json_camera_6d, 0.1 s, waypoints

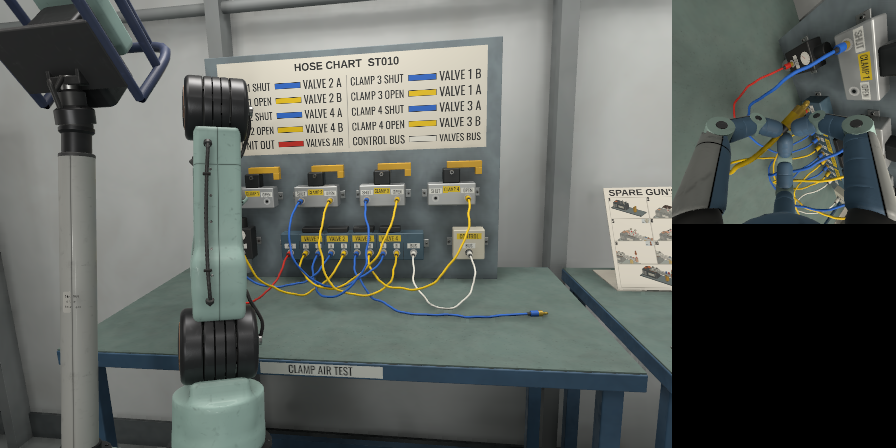R -285 -53 1269, 4 67 74, 85 -41 32, 9, tips 0 -11 132, 15 9 130, -8 6 133. Base. Camera 463, -4 -98 -19
{"arm": {"position": [-0.285, -0.053, 1.269], "rotation": [-0.521, -0.621, 0.586, 0.852, -0.412, 0.322], "gripper": 0.009, "thumb": [0.000, -0.011, 0.132], "index": [0.015, 0.009, 0.130], "middle": [-0.008, 0.006, 0.133]}, "base": [0.000, 0.000, 0.000]}

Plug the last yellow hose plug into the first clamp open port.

{"arm": {"position": [-0.236, -0.054, 1.345], "rotation": [-0.360, -0.659, 0.660, 0.919, -0.374, 0.128], "gripper": 0.000, "thumb": [0.000, -0.008, 0.130], "index": [0.014, 0.008, 0.130], "middle": [-0.005, 0.003, 0.129]}, "base": [0.000, 0.000, 0.000]}
